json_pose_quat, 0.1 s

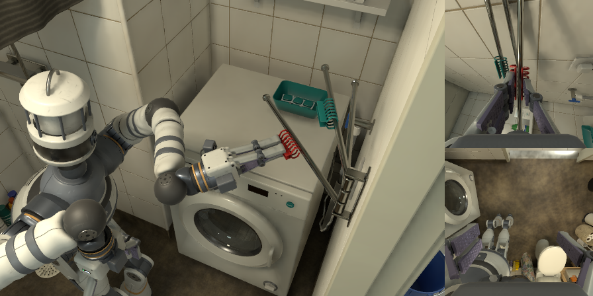R 345 -220 277, 0 0 -100, 0 -100 0, 120. L 568 98 467, 74 63 23, 17 16 -97, 14. Camera 713 -452 1071, -30 62 -73, 91 42 -1
{"right": {"position": [0.345, -0.220, 0.277], "rotation": [0.000, -1.000, 0.000, 0.000], "gripper": 0.120}, "left": {"position": [0.568, 0.098, 0.467], "rotation": [0.714, -0.559, 0.266, -0.326], "gripper": 0.014}}

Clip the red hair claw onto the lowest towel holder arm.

{"left": {"position": [0.571, 0.100, 0.467], "gripper": 0.008}}
